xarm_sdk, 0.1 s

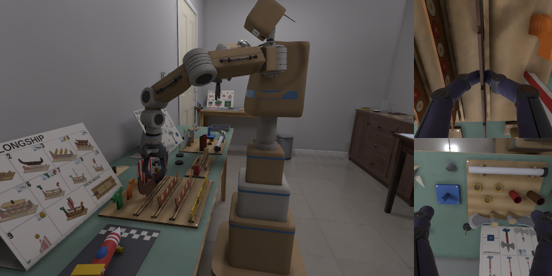R 308 -351 314, 0 0 -100, 0 100 0, 126, tips 0 -74 146, 0 74 147. L 439 428 55, 0 1 -100, 100 1 0, 0, tips 0 7 145, 0 -6 146. Base. Camera 113 1166 423, 17 -95 -25, -98 -18 2
right.set_servo_cartesian([307.6, -351.1, 313.7, -180.0, 0.1, 179.9])
right.set_gripper_position(850)
right.move_thumb(0.0, -74.4, 146.1)
right.move_index(0.0, 73.7, 146.7)
left.set_servo_cartesian([438.7, 428.3, 55.2, -180.0, -0.3, 90.5])
left.set_gripper_position(0)
left.move_thumb(0.0, 6.8, 145.0)
left.move_index(0.0, -6.3, 146.0)
base.move(0.0, 0.0, 0.0)

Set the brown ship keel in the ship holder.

right.set_servo_cartesian([307.3, -351.3, 313.8, -180.0, 0.1, 179.9])
right.move_index(0.0, 73.6, 146.8)
left.set_servo_cartesian([424.7, 386.6, 80.7, -179.6, 0.1, 90.9])
left.set_gripper_position(1)
left.move_thumb(0.0, -14.2, 132.8)
left.move_index(0.0, 25.0, 125.8)
base.move(0.0, -0.2, 0.0)
